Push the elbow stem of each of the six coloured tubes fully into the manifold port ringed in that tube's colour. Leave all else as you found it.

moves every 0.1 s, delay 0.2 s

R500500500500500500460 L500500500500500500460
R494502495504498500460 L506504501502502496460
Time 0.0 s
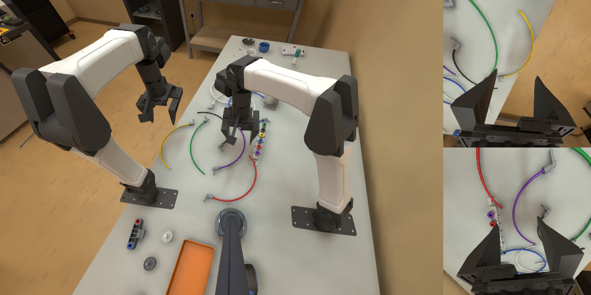C558 R513629334501600498401502513075 L448615346500600498401500514075

R484504487510496500460 L515510502506506491460
R472506476517493500473 L524511499506511486479
R462506466523489501500 L531507494503515482500
R459506462525487501500 L531504491498515482500
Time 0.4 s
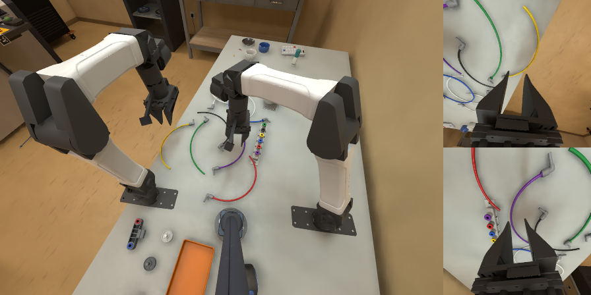C558 R508631329502600510400501509020 L453618346511599503403510522028

R461505463524487501500 L527504488495514485500
R472510472517490501500 L520502488495511489500
R485517482510493500500 L515502490496509491500
R495517492 L509501494497506494500
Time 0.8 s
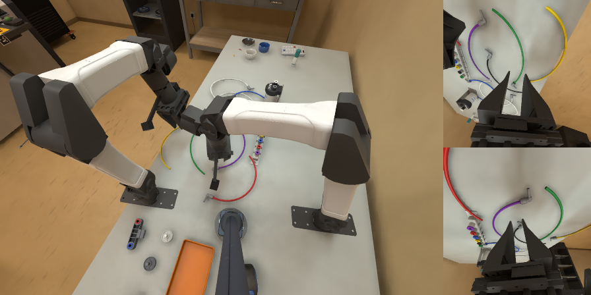C558 R492635315497592539400500492020 L464619342531595495413530538028

R498508498 L504502497
hold
L501501498
hold
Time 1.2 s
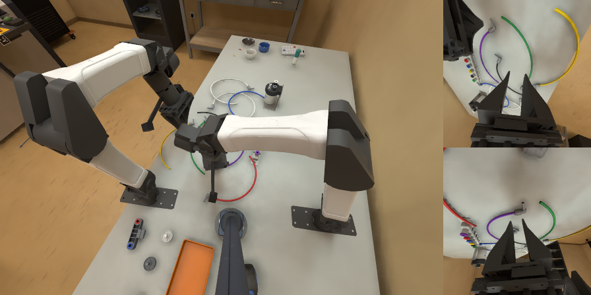C558 R491639313496591542401500489020 L466619341535593492416536541028

hold
R499503500
R493506496502500500500
R487511494
R489518493502500499500
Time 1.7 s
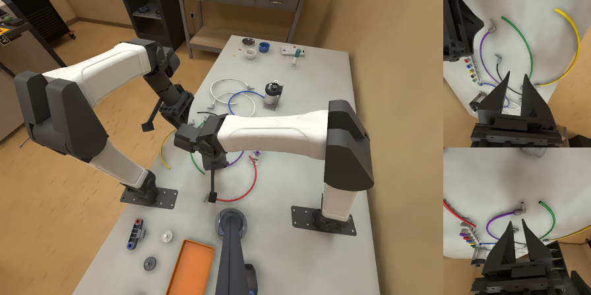C558 R490639313496590542401500489020 L466619341535593491416536542028

R494522497
R499520502
R500517505500501500500
R500512503500500499500
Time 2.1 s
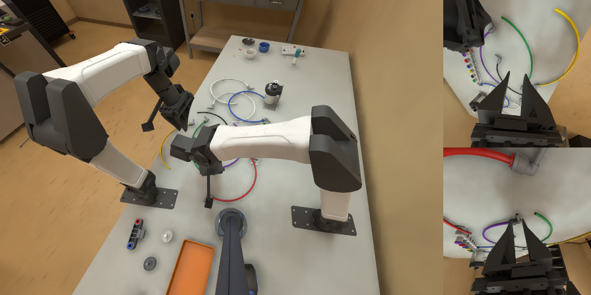C558 R488646312496590544401501489020 L466619341535593491416536541028

R501510502
hold
hold
R501504501500500499480
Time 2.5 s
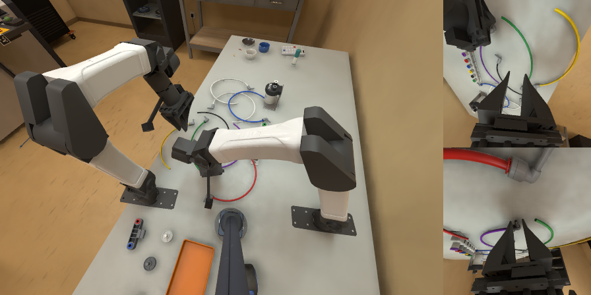C558 R487649312496590544401501489020 L466619341535593491416536542028

hold
R502504503
R502504502
hold
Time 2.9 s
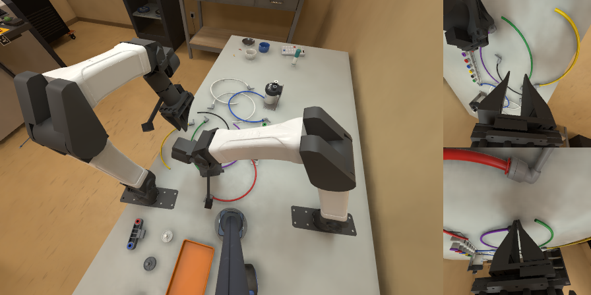C558 R487649312496590544401501489005 L466619341535593491416536542028

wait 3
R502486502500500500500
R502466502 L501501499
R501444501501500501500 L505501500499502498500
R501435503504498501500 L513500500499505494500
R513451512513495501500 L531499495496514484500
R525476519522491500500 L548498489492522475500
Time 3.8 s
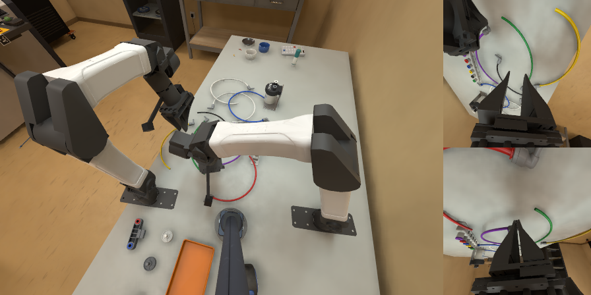C558 R488635312497590544401502489005 L467620341537592490418537542028

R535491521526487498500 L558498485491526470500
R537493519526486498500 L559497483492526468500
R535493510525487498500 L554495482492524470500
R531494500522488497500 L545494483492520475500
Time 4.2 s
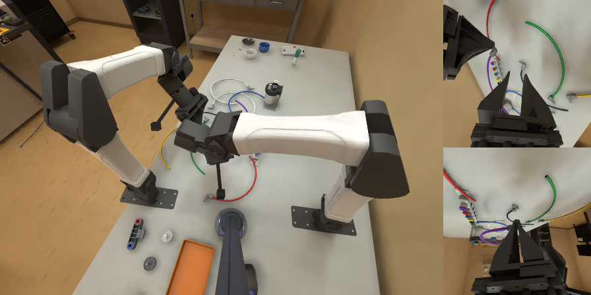C558 R498626319490574567403508477005 L485619336558574467449565556028

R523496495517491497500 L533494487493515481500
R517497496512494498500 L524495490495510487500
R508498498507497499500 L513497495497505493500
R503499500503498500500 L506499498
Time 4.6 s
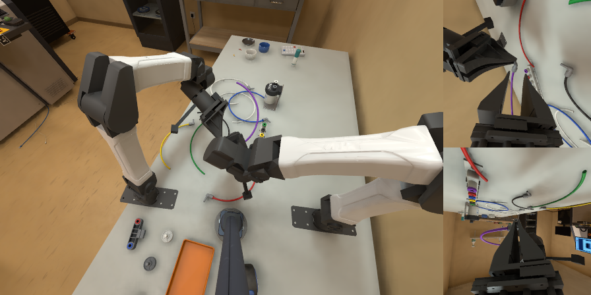C558 R509624320482554582407519467005 L501617329567549444487581557028

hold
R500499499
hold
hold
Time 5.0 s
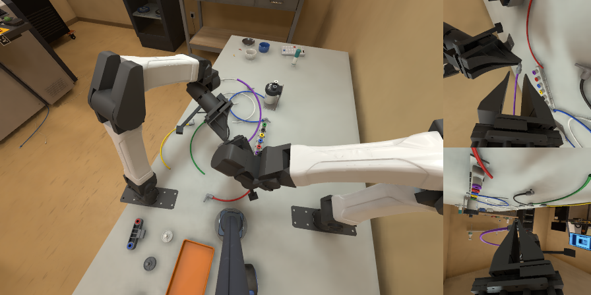C558 R510624319480551584408521466005 L503616328567546442492583556028

L507507496499501500500
L513514492498502501500
L516517489497502502500
L515515489497502501500
L513510489
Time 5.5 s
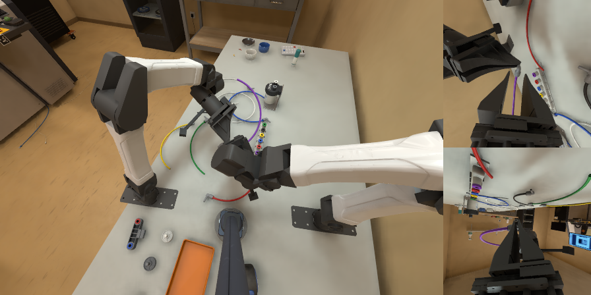C558 R510624319480551584408521466005 L507620326565546440492583555028

L511507490500500500500
L508505492
L506503494
hold
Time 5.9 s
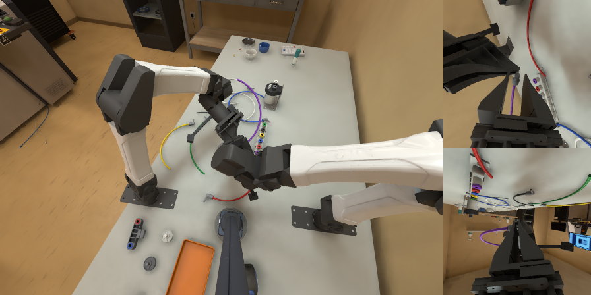C558 R510624319481552584408521466005 L511623323565545439492584554028

hold
L502500496
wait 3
L503502496
L504504495499502499500
L504504495
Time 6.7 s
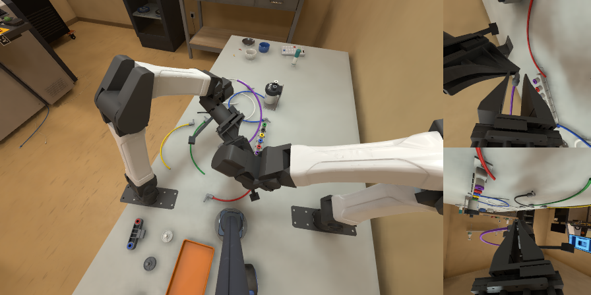C558 R511624319481552583409522466005 L512624322566545439492584554028

L504504495
hold
hold
hold
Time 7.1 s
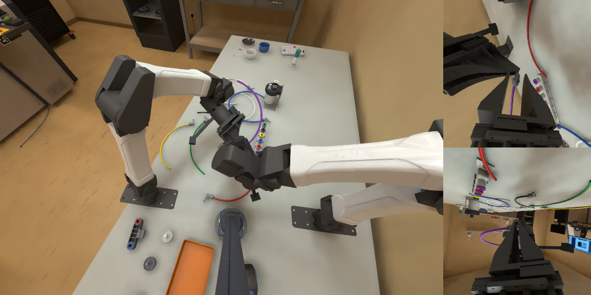C558 R512624319482553583409523466005 L512624322566545439493584554028

L500501500499500500500
L498500503
L500500501500500499500
L504499498500500497500
L505500497
L505501496
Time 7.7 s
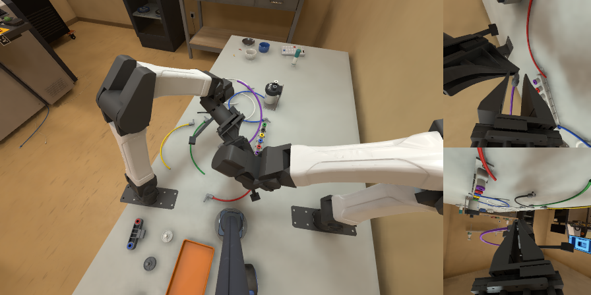C558 R511624319482552583409523466005 L512624322566545439493584554028

hold
hold
L504500497
hold
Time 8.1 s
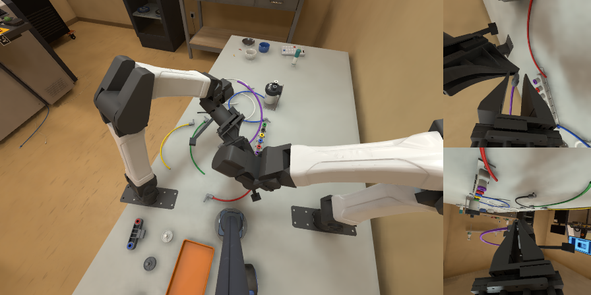C558 R512625319482553583409524465005 L512624322567544440493584553028

hold
L501499500500501499500
L498499503500500500500
L501500502499500499500
L505502498498501497500
L506501497
L506500497500500497500
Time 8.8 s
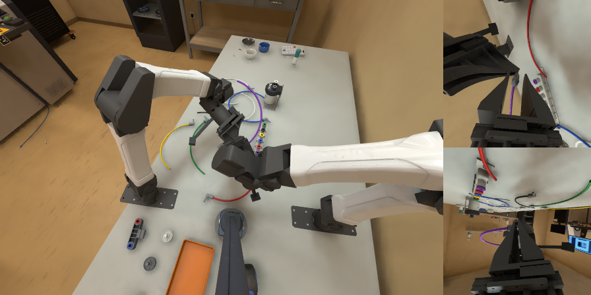C558 R512625319482553583409523466005 L512624322567543439494585553028

hold
hold
hold
L504500499500505500491
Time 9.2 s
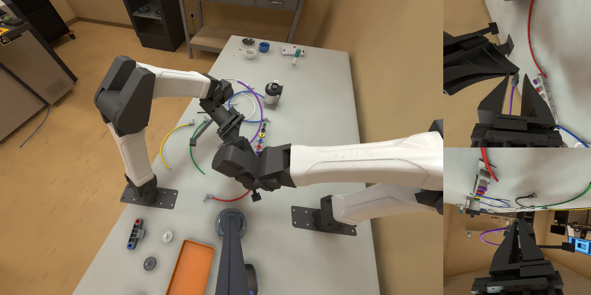C558 R512625319482553583409524465005 L513625322567543440493585553028

L503500500499509503500
L504500500499510504500
L504501500499508503500
L504502500
L504502499
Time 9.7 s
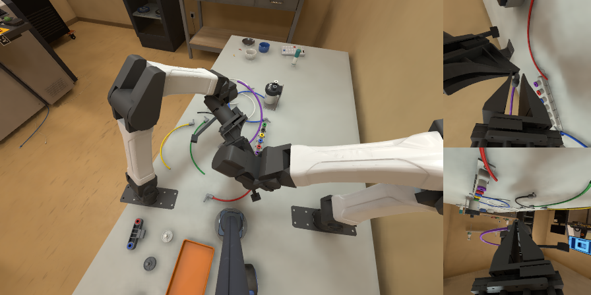C558 R512625319482553583409524465005 L513624322559545433494585552019

hold
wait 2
L503502498501501499481
hold
hold
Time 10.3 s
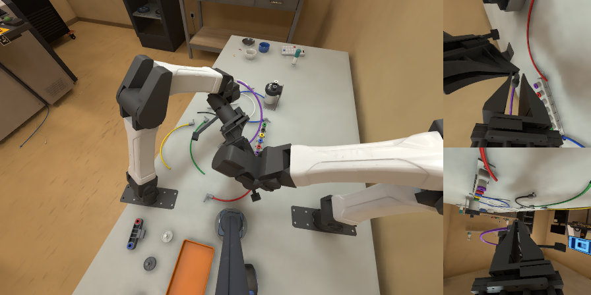C558 R512625319482553583409524465005 L513624322557545431494586551019

hold
hold
hold
hold
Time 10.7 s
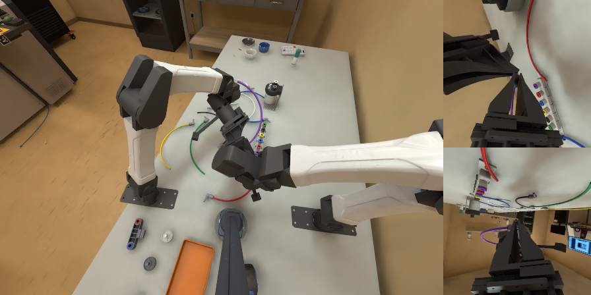C558 R512625319482553583409524466005 L513625322557545431494585552009

hold
R492495502502500505515
hold
R493494502
hold
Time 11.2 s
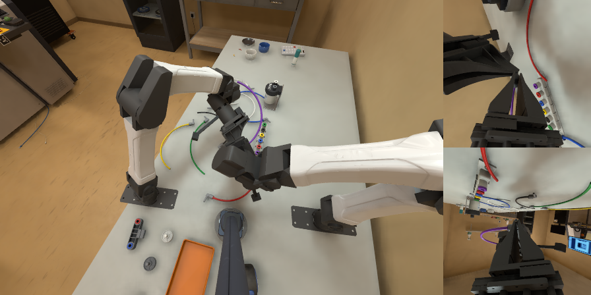C558 R512625319482552583409523466017 L513625322557546431494585552009

hold
R500494495499500502500 L505503501503502498500
R509492485495499498500 L508506504507503499500
R518492493491495494500 L513511514517506502500
R524493515488490492500 L518516526529510505500
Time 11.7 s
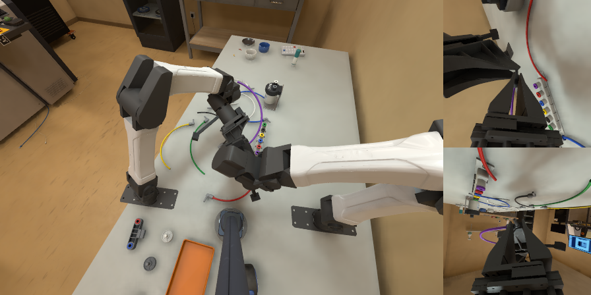C558 R512624318482553583409523465020 L514625322556547432496584554009

R518493516492483490500 L526514528537514507500
R508493498501478487508 L532509521540516510500
R496496489507476486500 L535501511540517510500
R492503498508478486500 L535494504539517510500
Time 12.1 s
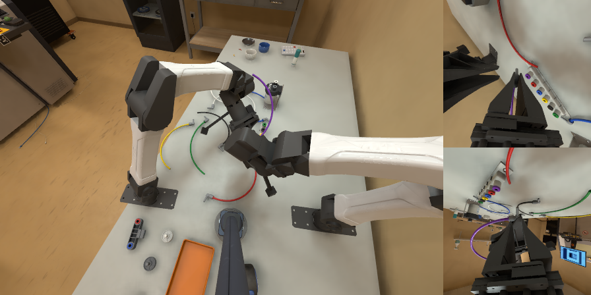C558 R520621320477565573420529448020 L522630331543574449500557582009

R490504504508482489500 L526489498534516510500
R489501498508484492500 L515489493527515511500
R492499495507488495500 L505494492518512509500
R495499494504492497500 L501502495510507505500
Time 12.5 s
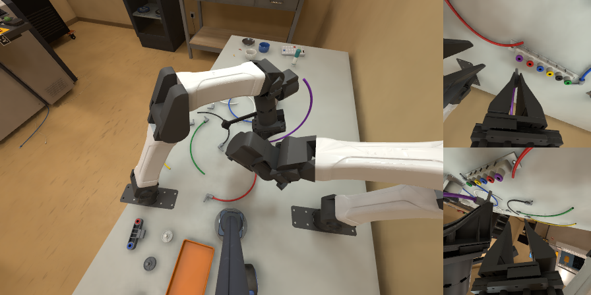C558 R516621319467561572443548433028 L534628332525596485516511598009

R498499497502495498500 L499507497
R499499498 L499507499
L500503500
hold
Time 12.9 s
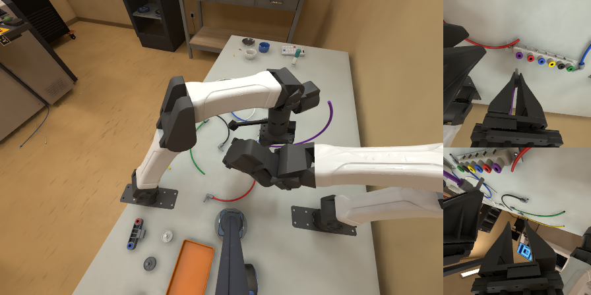C558 R515621317463559571452554430028 L534629330517598496524500597009

hold
L499500502
L498506503501500501500
L497512504500500502500
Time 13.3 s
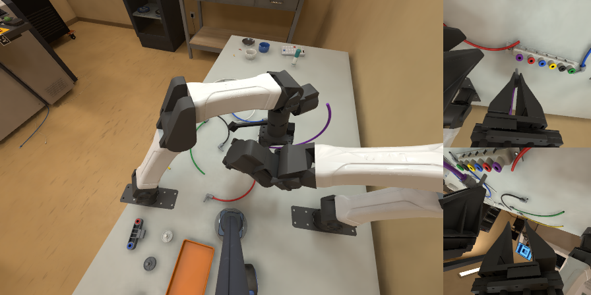C558 R515621317463559571453554430028 L534629330518598495524500597009

L496514504500500503500
L496514505500500503500
L497513504
L498511503500500502500
